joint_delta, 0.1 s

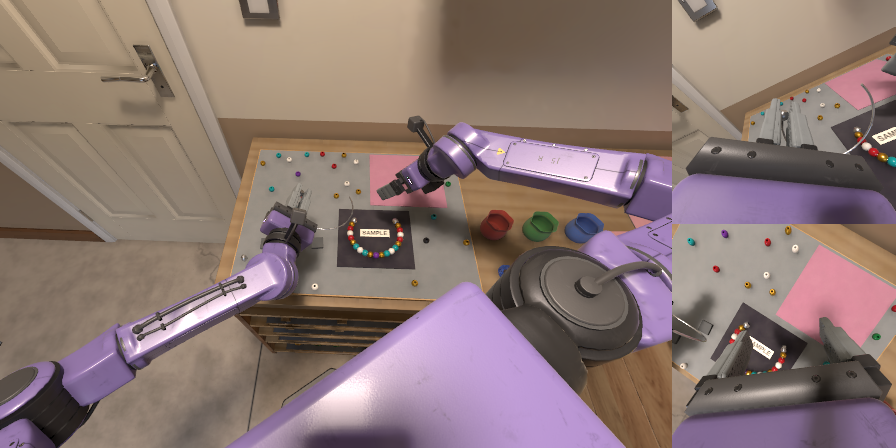R joints 86 107 75 131 52 55 10, 420 -410 942, 50 6 -87, 12 -99 0, 94. L joints 57 12 84 98 -44 54 45, 492 -192 972, 73 -67 -14, -62 -56 -54, 13. Torso joints 803. Base. Head -32 58. Camera 109 -36 1504, 44 -28 -85, -54 -84 0

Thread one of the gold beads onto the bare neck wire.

R500502500502499500500500 L500500500500499500501487 B500500499
